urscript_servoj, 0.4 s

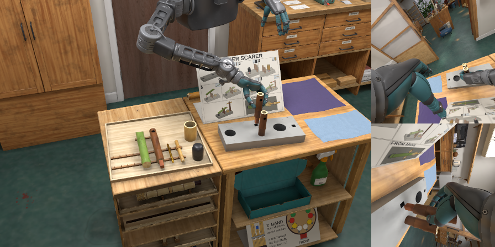R joints 80 54 -103 106 23 -24 0, 626 -171 878, 76 -18 -63, 21 98 -2, 23, tips 15 27 124, 21 65 125, 4 66 125, -12 63 121. L joints 98 18 -72 101 64 -103 76, 509 -24 1160, 0 0 -100, -100 0 0, 96, tips 15 12 123, 21 -106 124, 4 -106 125, -13 -107 122. Torso joints 385. Base. Camera 1637 -1176 1786, -69 43 -58, 54 84 -2
servoj([1.3894, 0.9427, -1.7968, 1.8503, 0.3933, -0.4267, -0.0033]) # right
rq_move(193) # right
set_thumb([0.015, 0.027, 0.124]) # right
set_index([0.021, 0.065, 0.125]) # right
set_middle([0.004, 0.066, 0.125]) # right
set_ring([-0.012, 0.063, 0.121]) # right
servoj([1.7188, 0.3079, -1.2492, 1.7550, 1.1242, -1.7950, 1.3191]) # left
rq_move(0) # left
set_thumb([0.015, 0.012, 0.123]) # left
set_index([0.021, -0.106, 0.124]) # left
set_middle([0.004, -0.106, 0.125]) # left
set_ring([-0.013, -0.107, 0.122]) # left
set_torso([0.385])
set_base([0.000, 0.000, 0.0000])

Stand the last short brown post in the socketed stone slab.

servoj([1.3733, 0.9402, -1.7893, 1.8437, 0.3766, -0.4239, 0.0060]) # right
rq_move(231) # right
set_thumb([0.015, 0.044, 0.119]) # right
set_index([0.020, 0.056, 0.123]) # right
set_middle([0.004, 0.062, 0.124]) # right
set_ring([-0.013, 0.061, 0.121]) # right
